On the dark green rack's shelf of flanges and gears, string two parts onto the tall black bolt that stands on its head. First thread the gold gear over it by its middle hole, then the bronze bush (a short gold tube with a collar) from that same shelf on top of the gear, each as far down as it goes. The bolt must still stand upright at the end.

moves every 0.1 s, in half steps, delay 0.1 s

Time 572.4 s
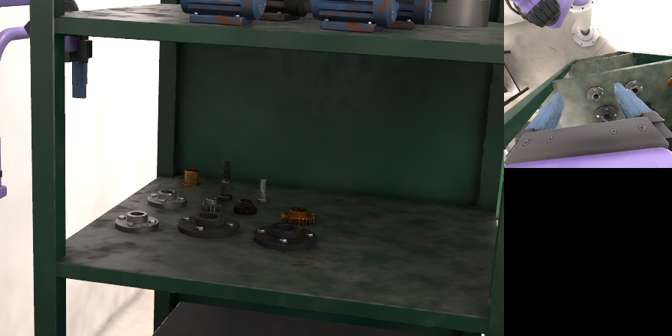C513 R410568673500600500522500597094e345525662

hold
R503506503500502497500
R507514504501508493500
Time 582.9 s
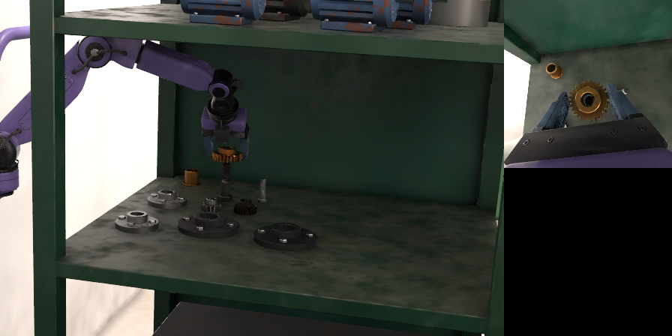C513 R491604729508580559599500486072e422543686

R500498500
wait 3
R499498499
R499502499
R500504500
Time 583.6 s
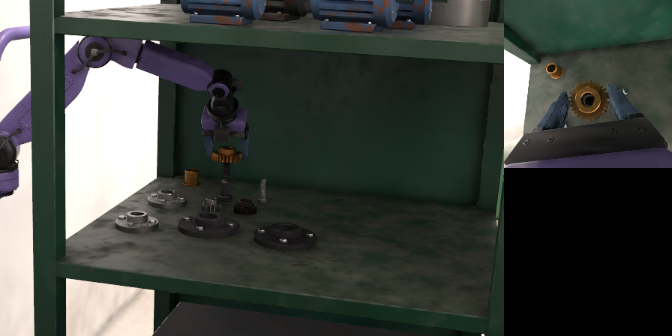C513 R491604729509580559599500486072e422543686

R500508500
R499508499
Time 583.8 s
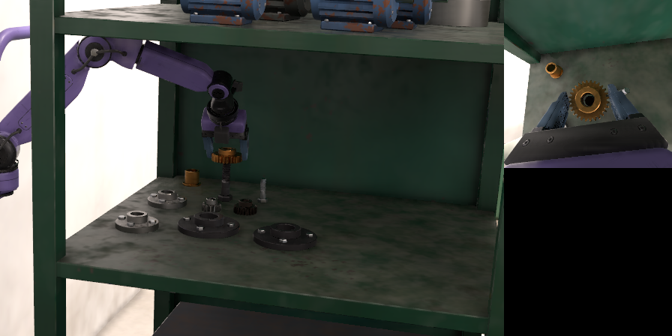C513 R491606729509580559599500486072e422543686

R499504499
hold
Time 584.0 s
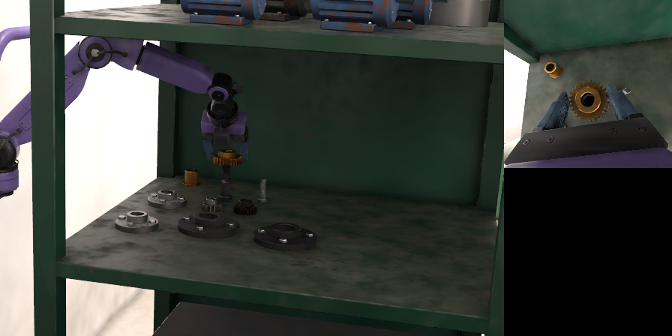C513 R491606729508580559599500486072e422543686

hold
R500506500
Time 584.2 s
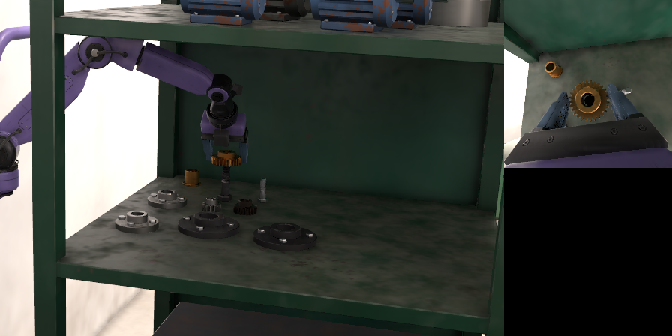C513 R491607729508580559599500486072e422543686

R500518500
R500532500
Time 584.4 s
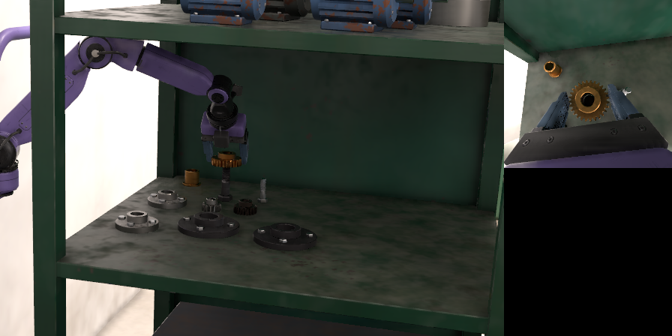C513 R491609730509580559599500486072e422544686

R499544499
R499552499
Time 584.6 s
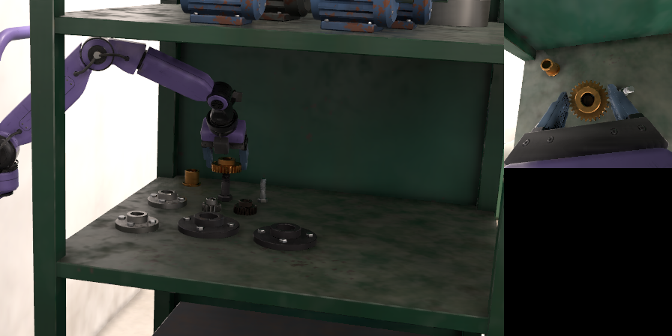C513 R491614730508580559599500486072e424545686

R501550499
R501544499
